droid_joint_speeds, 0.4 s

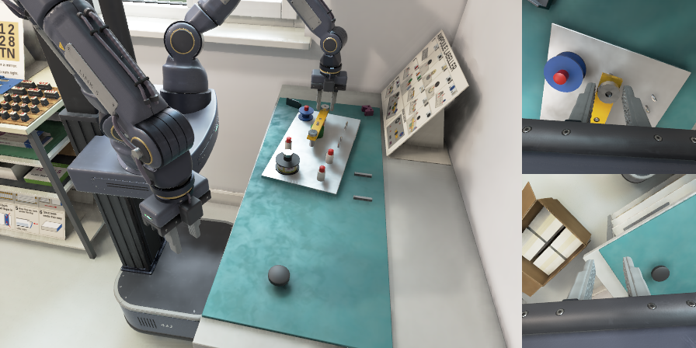R joints -23 -3 -65 120 -23 49 1, 255 -436 190, 0 0 -100, 48 88 0, 35. L joints 13 43 7 93 -35 47 -72, 502 269 78, 0 0 -100, 100 3 0, 34. Torso joints 530. Base. Camera 461 -833 714, -12 74 -66, 99 16 0

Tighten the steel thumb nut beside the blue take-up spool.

[0.00, 0.00, 0.00, 0.00, 0.00, 0.00, 0.00, 0.68, -0.33, 0.01, -0.48, -0.01, 0.44, -0.12, 1.79, 0.69, 0.000, 0.000, 0.000, 0.000]
